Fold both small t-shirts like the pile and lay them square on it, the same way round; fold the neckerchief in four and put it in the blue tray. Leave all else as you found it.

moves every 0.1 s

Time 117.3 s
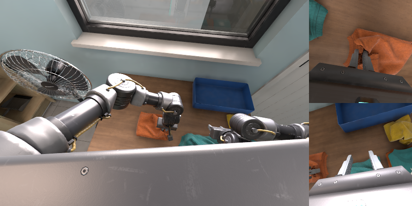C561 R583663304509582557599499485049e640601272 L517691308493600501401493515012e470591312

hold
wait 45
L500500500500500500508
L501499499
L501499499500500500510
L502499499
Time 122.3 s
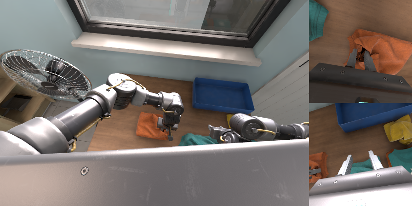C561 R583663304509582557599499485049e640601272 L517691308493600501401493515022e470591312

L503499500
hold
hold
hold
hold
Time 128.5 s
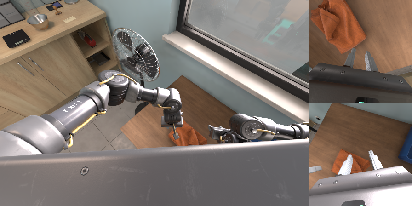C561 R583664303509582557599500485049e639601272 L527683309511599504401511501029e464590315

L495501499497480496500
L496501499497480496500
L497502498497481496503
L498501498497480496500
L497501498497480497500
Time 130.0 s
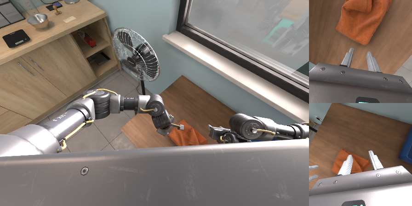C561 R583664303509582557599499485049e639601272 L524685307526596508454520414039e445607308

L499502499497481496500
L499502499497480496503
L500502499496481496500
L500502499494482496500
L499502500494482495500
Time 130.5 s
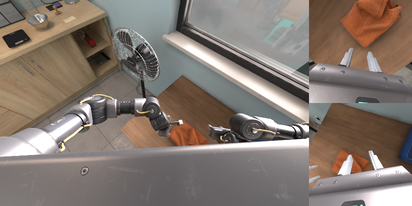C561 R583663303509582557599499485049e640601272 L523686307530595510486515402042e441612305

L500502499494481495500
L501502499494481495500
L501503498494482495500
L500503499494482495500
L501502498494482495500
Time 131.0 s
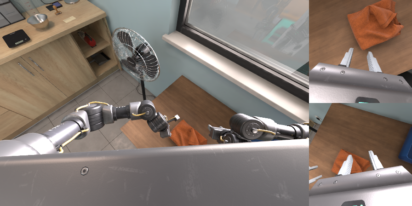C561 R583663303509582557599499485049e640601272 L524687306535593511520504402042e436618299

L501502498494481495500e492509489
L501503498494481495500
L501503498494482495500
L502503498494482495500
L502503498494481494500
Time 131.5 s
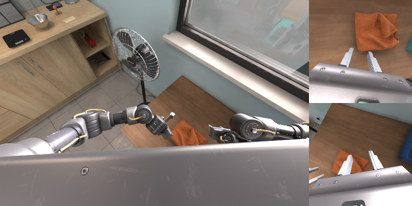C561 R583664303509582557599499485049e639601272 L525689305539591513550490414042e433623292

L502503498494481494500
L501502498494482495500
L502502498494483495500
L501502499496489497500
L500501500499495499500
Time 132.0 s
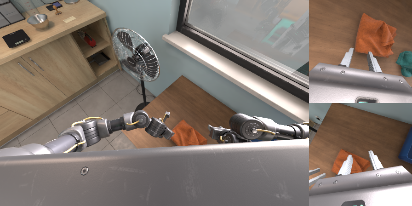C561 R583663304509582557599499485049e639601273 L525690304542589515570479431042e431628285

hold
hold
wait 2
R499502499499498499500
R497507499497496497500
R494511499494493496500
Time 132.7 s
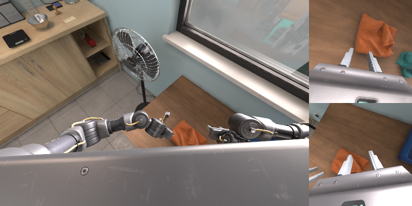C561 R582665303509583555599497489049e639601273 L525690304542589516570479432042e431628284

R492516499491490494500e493503511
R490519498489486493500e491502515
R487522498487483492500e489504517
R485525497486479491500e486504519
R484526497484476491500e485503520
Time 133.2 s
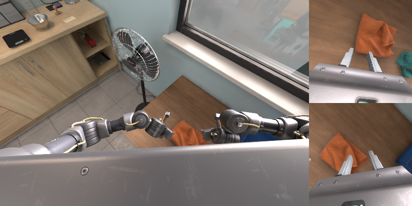C561 R576676302508592539597483519049e634604280 L525690304542589516570479432042e431628284

R482527497483473491500e482503524
R480526497482470492500e480502527
R480525498482467493500e478500529
R480522501481465494500e477499530
R480519503482464496500e476496532
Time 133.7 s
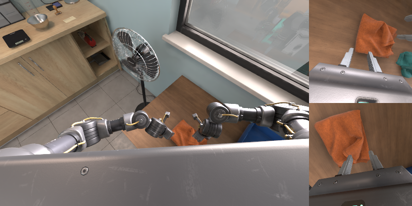C561 R567689301506599513568486572049e623605293 L525690304542589516570479432042e431628284

R481517505482464498500e475493532
R482514508483463499500e474491532
R483510512485463501500e474488532
R484507515486463503500e474486531
R486504518487464504500e474484530
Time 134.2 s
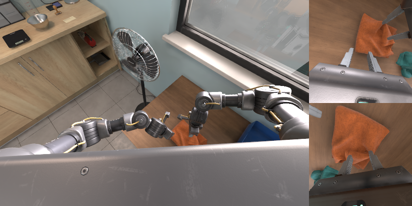C561 R558695307505599489510511599049e610600309 L525690304542589516570479432042e431628284

R487501521489466505500e474483528
R489499523491468506500e476482525
R490496524492470507500e478481522
R491494525493472507500e479481520
R492493525495475507500e480482518
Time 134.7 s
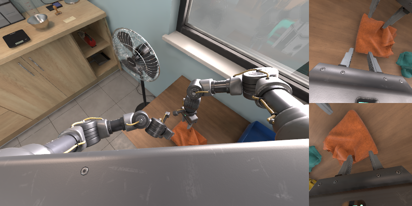C561 R553694319504597476456523587049e598591322 L525690304542589516570479432042e431628284

R493493523496479506500e483484515
R494493521497482506500e485486512
R495493518498485505500e488488510
R496494515499488504500e490489508
R498496510499492503500
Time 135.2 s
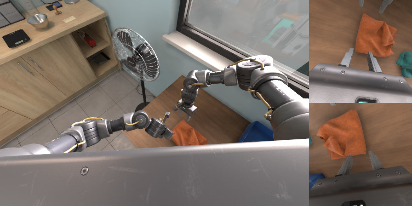C561 R550690328503596473432521570049e590584328 L525690304542589516570479432042e431628284

R499497506500495502500
hold
hold
hold
R500503500 L501503500
R500507499500500500497 L503507501
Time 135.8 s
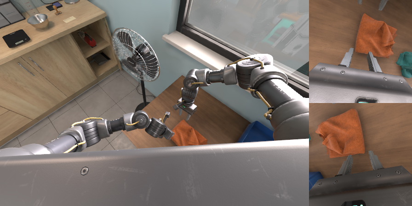C561 R550690329502596473430520569049e590583328 L525690304542589516570479432042e431628284

R501512497 L506512501e505499502
R501516496 L507516501
R502518496500501499500 L507519501
R502519496 L506519500
R502519497 L504519500
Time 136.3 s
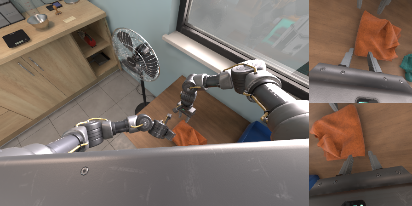C561 R550698327503596473431521569046e587588326 L528699305542590516570479431042e434628284

R502520498 L503519499
R502520498500500500497 L503520498
R501519498500500500497 L502519498
R501515498 L501515499
R500510499 L500510499
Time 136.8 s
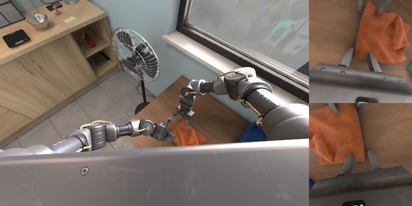C561 R551708326503596473431522569043e583595324 L530708304542589516570479431042e438630282

R500505500 L500505499
hold
L500500500
hold
hold
R500500500
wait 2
R500501500
R500502499 L501501500
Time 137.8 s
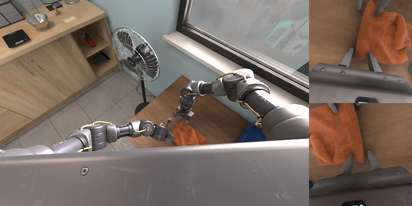C561 R551709327503596473431521569043e583596323 L530709304542589516570479432042e438630282

R500502499 L501502500
R500503499 L501502500
R500503499 L501502500
R500503499 L501502500
R501503499 L501503500
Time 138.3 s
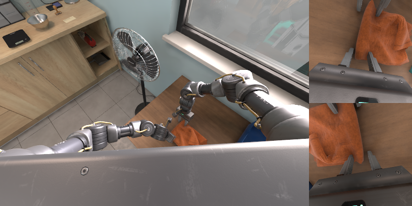C561 R551711326503596473431521569043e582597323 L530710304542589516570479432042e439630281

R501503498 L502503500
R501503498500500500496 L502502499500500500496
R502503498
R502503497499500500490 L502502499499501499490
R503502497 L502501499
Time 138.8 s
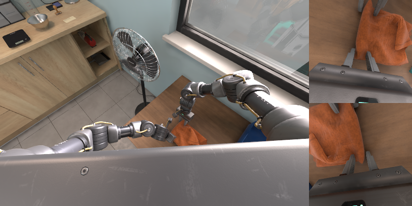C561 R552711326502596474431521569033e583597323 L531710304542589516570479431033e440630281

R502501497499500500495 L502501499500500500494
hold
R502501498500500500494 L501501499500500500494
R502502498 L501502499
R501502498500500500494 L500502499500500500494
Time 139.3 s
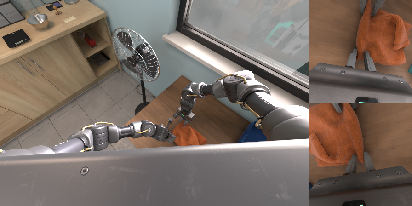C561 R552711325503596473431521569022e584597322 L532710304543589515569479431022e440630281

R501502498 L500502499
R501502499500500500493 L500503500500500501493
R501502499
R502502498500500500495 L500503500500500501495
hold
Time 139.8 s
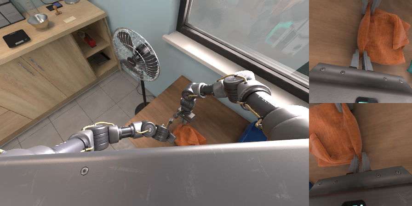C561 R553711325503596473431521569009e585597323 L532710303543589515569478431010e441630281

R501503499500500500495 L500503500500499501495
L499503500500499501495
R500502500
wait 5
R500503500 L499503501
hold
hold
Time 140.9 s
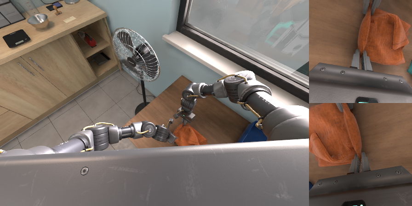C561 R553711325503596473431521569008e585597323 L532710303543589515570478432008e441630281

R500502500
hold
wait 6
Le500506488
Le501512476
L499503500e502515468
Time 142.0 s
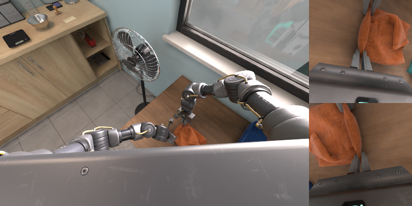C561 R553711324503596473431521569008e585597322 L532710303543589515570478432008e441632276

Le505513467
Le507512467
Le509510468
Le511509468
L499502501501500501500e511507471
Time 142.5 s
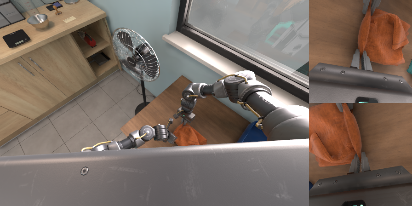C561 R553711325503596473431521569008e585597322 L532710303543589515569478431008e445638261

R500500499500500501500 L499500500e507504482
R501497499501499501500 L500498500501500502500
R502492499502499502500 L500493499502500503500
R503486499503500503500 L501488498503500503500
R504480497503500504500 L501482496504500504500
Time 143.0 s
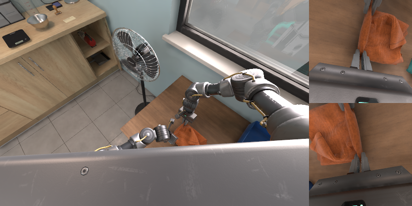C561 R554707323500597476430517569007e590594322 L533706302540590518570483431007e446639255

R504475497504500505500 L502477495505500504500
R504473496505500505500 L503474495505500505500
R504472497505500505500 L503473496505500505500
R504472497505499505500 L503472497505500506500
R504471497505500506500 L503472497505500506500
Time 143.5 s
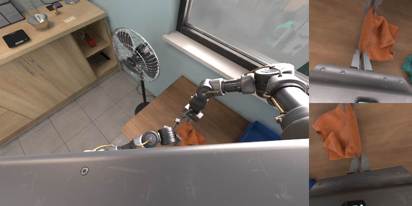C561 R556693322492598485428505570007e606586321 L534693300532591526571495430007e444639257

R503471497505500506500 L503472497505500505500
R503471497505500506500 L503471497506500505500
R502471498505500505500e522481494 L502471497505500505500
R501472499505500505500 L501471498505500506500
R500471500504500505500 L500471499504500505500
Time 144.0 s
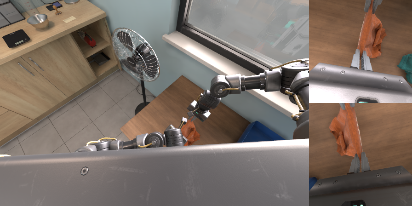C561 R557678321482598493429492570007e619576317 L535678299523591534571508430007e446637265

R500471500504500504500 L499472500504500504500
R500471501504500504500 L499472501504500504500
R498471501504500504500 L499471501504500504500
R498471502503500503500 L499471501503500504500
R498472502502500502500 L498471502503500503500
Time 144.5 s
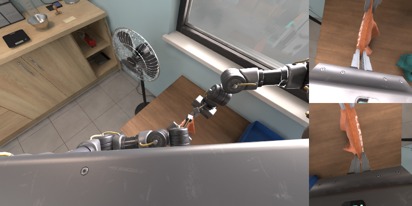C561 R557663321476597499430483569007e627568314 L535663299518590540570517431007e449634272

R498472502502499502500 L497471503502500503500
R497472503e506482500 L496472502
R497473503501500501500e504480502 L497473502501500501500
R496475503501500501500 L497475503501500501500e507495508
R497479503501500501500 L496480503e505494511
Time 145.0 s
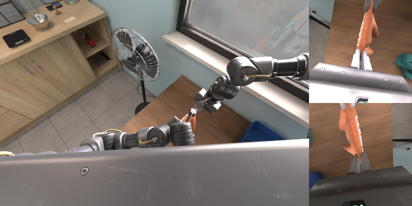C561 R555650323474596502430480568007e629560314 L533650301516590542569520431007e453632274

R497484503 L497484503501500501500e504495509
R498489502 L498490502e503496507
R499494501 L499494501501500501500e502496506
L499497500
hold
